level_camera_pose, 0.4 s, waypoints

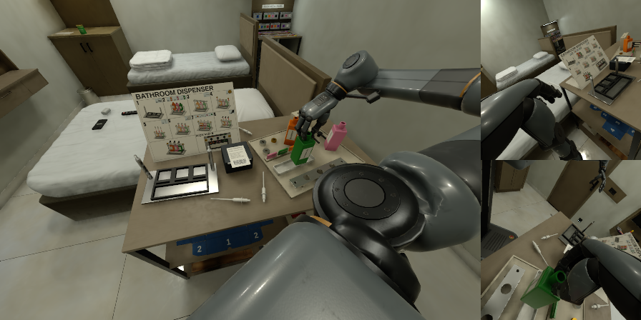R 238 359 446, 1 100 1, -95 1 -31, 14, tips 16 31 123, 25 63 125, 6 59 124, -13 41 58. L -629 260 149, 34 94 6, -15 11 -98, 96, tips 17 13 122, 29 -106 123, 6 -107 125, -18 -107 121. Base. Head -38 48. Camera 564, 0 74 67, 100 0 0
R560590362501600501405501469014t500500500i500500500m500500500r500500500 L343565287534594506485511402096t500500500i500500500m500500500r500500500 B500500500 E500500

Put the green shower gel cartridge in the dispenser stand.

R537586348500600500404500472000t504524491i499484495m500491496r500501499
